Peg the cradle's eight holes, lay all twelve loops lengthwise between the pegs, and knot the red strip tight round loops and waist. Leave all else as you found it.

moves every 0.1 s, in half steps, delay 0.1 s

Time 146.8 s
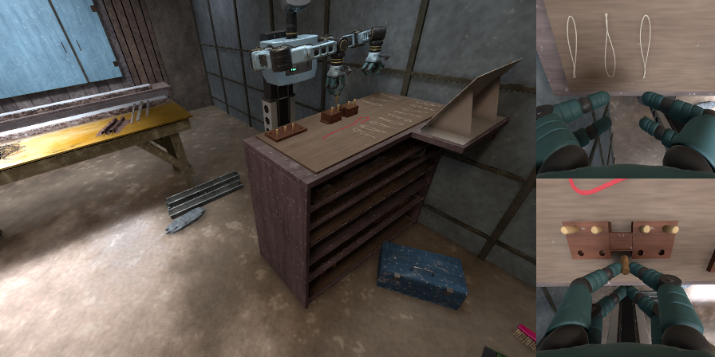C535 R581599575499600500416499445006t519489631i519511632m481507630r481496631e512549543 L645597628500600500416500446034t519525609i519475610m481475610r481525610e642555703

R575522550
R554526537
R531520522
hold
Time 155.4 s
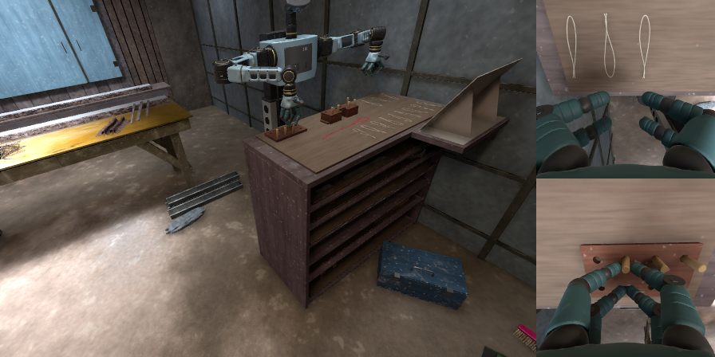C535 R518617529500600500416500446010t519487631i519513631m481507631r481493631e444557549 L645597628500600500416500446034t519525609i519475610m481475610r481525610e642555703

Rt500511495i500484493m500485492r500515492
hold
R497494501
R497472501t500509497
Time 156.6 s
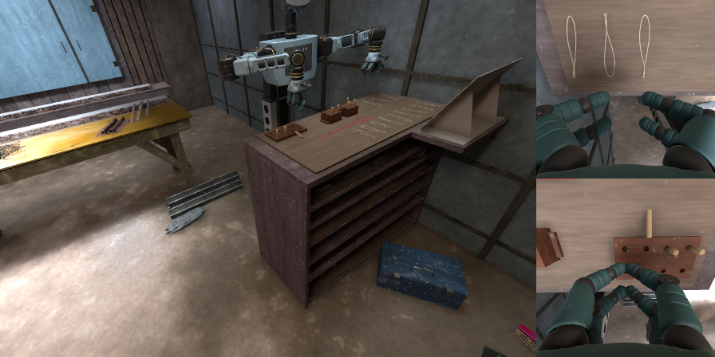C535 R529602538500600500416500446000t519493631i519507631m481507632r481493632e453554543 L645597628500600500416500446034t519525609i519475610m481475610r481525610e642555703

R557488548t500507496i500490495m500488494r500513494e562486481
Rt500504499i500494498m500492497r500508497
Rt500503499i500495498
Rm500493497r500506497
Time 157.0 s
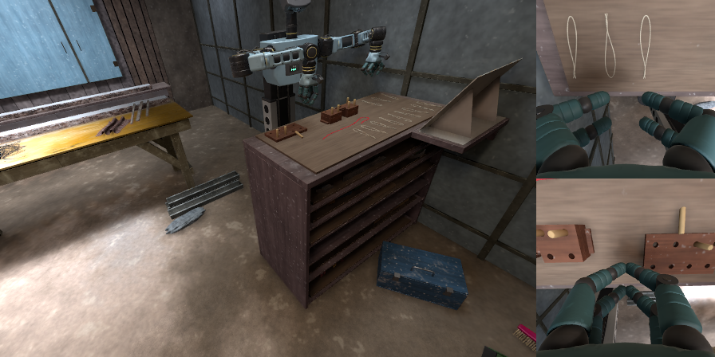C535 R541599547499600500416499446000t519494631i519506631m481506632r481494632e465551539 L645597628500600500416500446034t519525609i519475610m481475610r481525610e642555703

R489502495500500500500t500502499i500496498m500494497r500506497
R459508471t500498499i500500499m500499498r500500498
R426516445t500491500i500508500m500508499r500492499
R402520427t500487500i500512500m500513499r500487499
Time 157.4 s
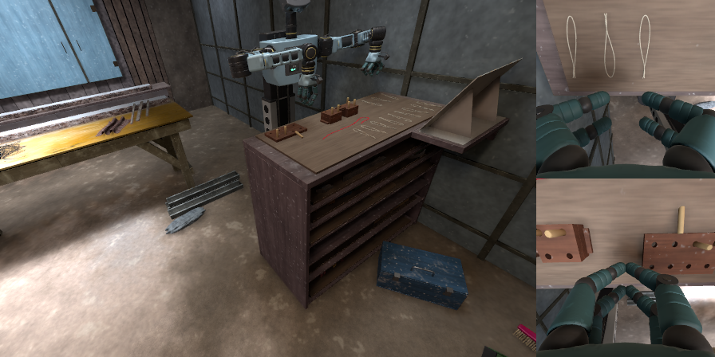C535 R539600546499600500416499446000t519493631i519507631m481506631r481493632e463551540 L645597628500600500416500446034t519525609i519475610m481475610r481525610e642555703

R392524424i500511500m500512500r500488500
R392524424i500507500
R399526428500500500500r500497500
R410532437m500501500
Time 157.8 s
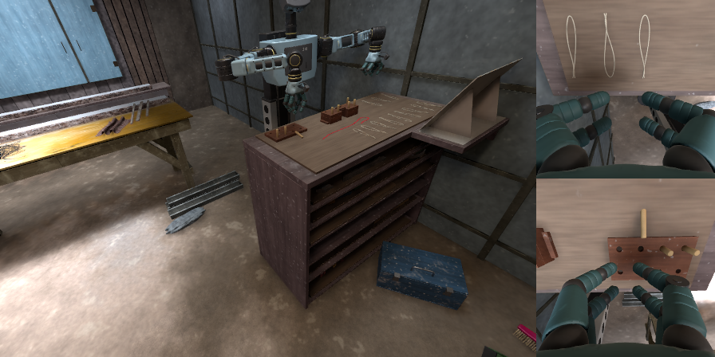C535 R522604533500600500416500446021t519481631i519518631m481518631r481481631e447555547 L644597628500600500416500446034t519525609i519475610m481475610r481525610e642555703

R425534450
R451524469t500501500
hold
R494502498
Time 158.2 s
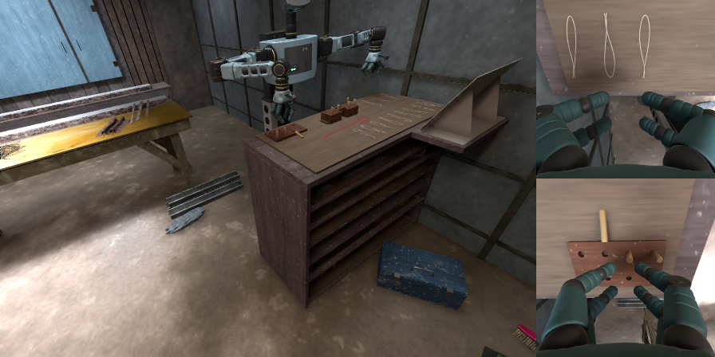C535 R508609523500600501416501446023t519480631i519519631m481519631r481481631e438556553 L645597628500600500416500446034t519525609i519475610m481475610r481525610e642555703

hold
hold
R501514503
R501528503
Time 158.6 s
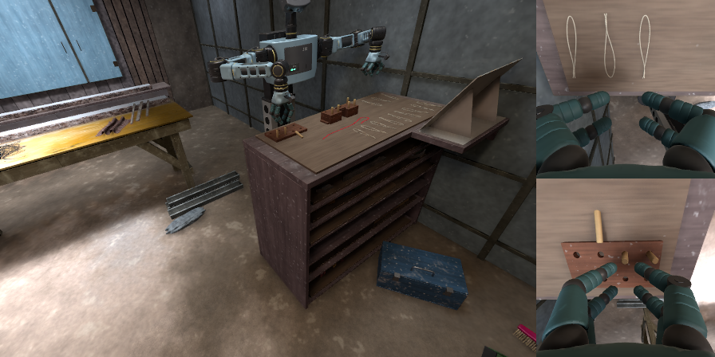C535 R508610523500600500416500446022t519481631i519519631m481519631r481481631e437556554 L645597628500600500416500446034t519525609i519475610m481475610r481525610e642555703

R501540503
R501540503498498499500
R501528503
R499514502
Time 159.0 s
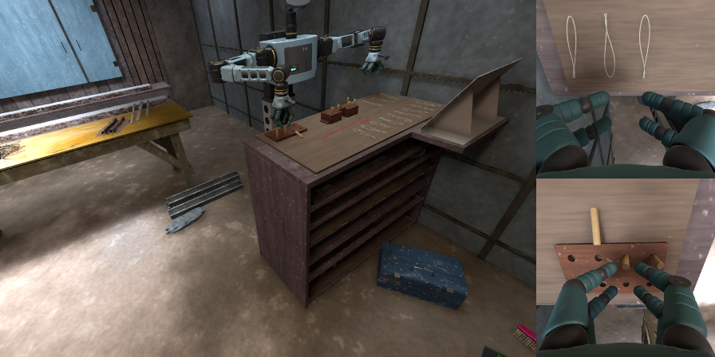C535 R508616523500600500416500446022t519481631i519519631m481519631r481481631e438558553 L645597628500600500416500446034t519525609i519475610m481475610r481525610e642555703

hold
Rt500505500i500495500m500495500r500505500
hold
Rt500505500i500495500
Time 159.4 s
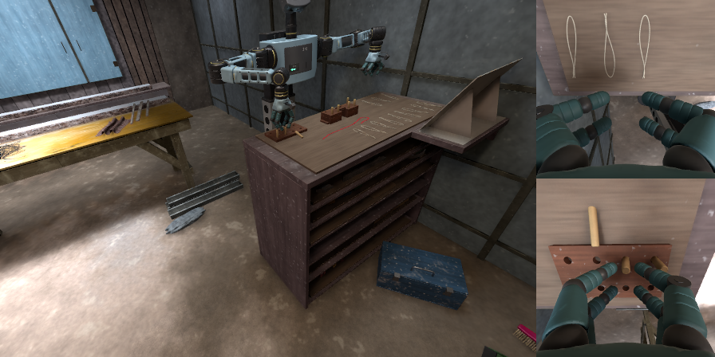C535 R508618523500600500416500445020t519482631i519518631m481518631r481481631e438558553 L645597628500600500416500446034t519525609i519475610m481475610r481525610e642555703

Rt500505500i500495500m500495500r500505500
Rt500505500i500495500m500495500r500505500
Rt500505500i500495500
Rt500499500i500500499m500495500r500505500
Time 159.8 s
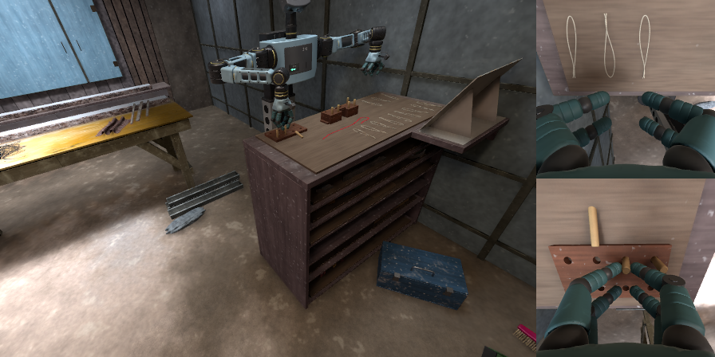C535 R508618523500600500416500445009t519488631i519513631m481512631r481488631e438558553 L645597628500600500416500446034t519525609i519475610m481475610r481525610e642555703

Ri500500499m500495500r500505500
R499500502m500495500r500505500
Rt500502500i500499500m500497500r500503500
Rt500506498i500493498m500495498r500505498
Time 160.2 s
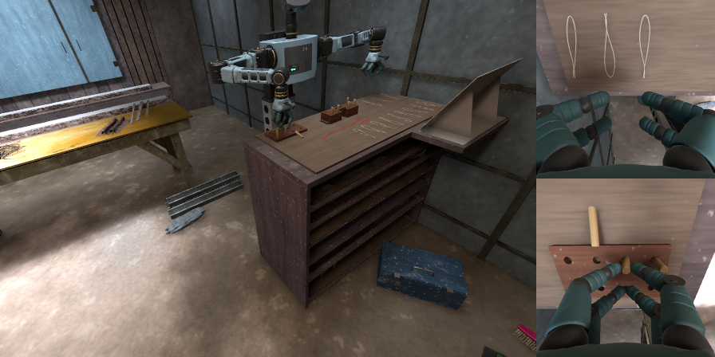C535 R508618523500600500416500445010t519487631i519514631m481507631r481493631e438558553 L645597628500600500416500446034t519525609i519475610m481475610r481525610e642555703

Rt500510496i500487495m500489494r500511494
Rt500511495i500482492m500485492r500515492
hold
R499494502
